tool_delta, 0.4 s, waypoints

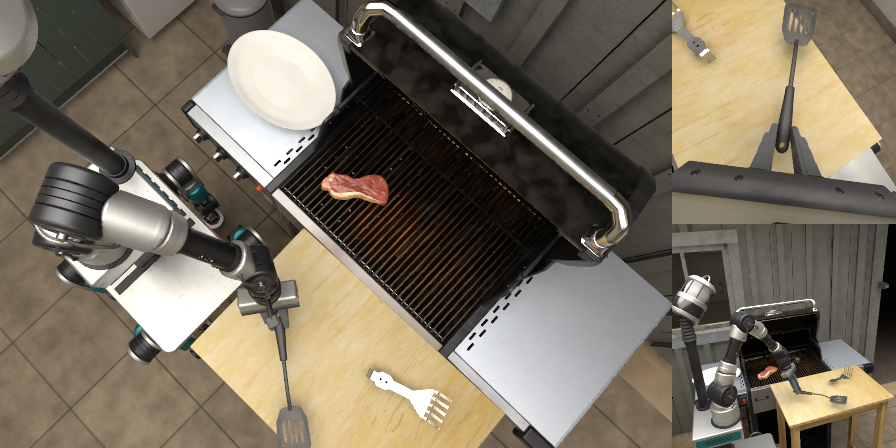R -132 1185 -8, 7 92 -40, -99 0 -16, 24. Camera 1248, 1 98 20, 100 -1 0

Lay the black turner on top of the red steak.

R376462437521503454476
